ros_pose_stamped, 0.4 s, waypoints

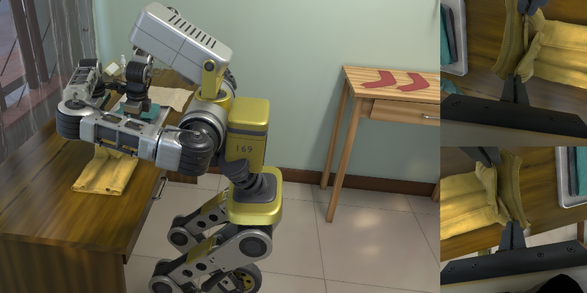R 314 -103 869, 13 -16 -98, 2 -99 16, 2. L 429 -94 868, 0 -16 -99, -1 99 -16, 3. Base. Camera -110 984 1484, 10 -85 -51, -99 -15 5
right_pose: {position: {x: 0.3136, y: -0.1029, z: 0.8691}, orientation: {x: 0.995, y: 0.013, z: 0.066, w: 0.080}}
right_gripper: {position: 0.0023}
left_pose: {position: {x: 0.4289, y: -0.0935, z: 0.8682}, orientation: {x: 0.006, y: -0.997, z: 0.081, w: 0.003}}
left_gripper: {position: 0.0032}
base: {forward: 0.0000, left: 0.0000, turn_left: 0.000}

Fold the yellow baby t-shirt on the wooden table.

right_pose: {position: {x: 0.3118, y: -0.0542, z: 0.8832}, orientation: {x: 0.992, y: 0.015, z: 0.066, w: 0.107}}
right_gripper: {position: 0.0000}
left_pose: {position: {x: 0.4277, y: -0.0461, z: 0.8826}, orientation: {x: 0.006, y: -0.994, z: 0.108, w: 0.003}}
left_gripper: {position: 0.0017}
base: {forward: -0.0002, left: 0.0000, turn_left: 0.000}
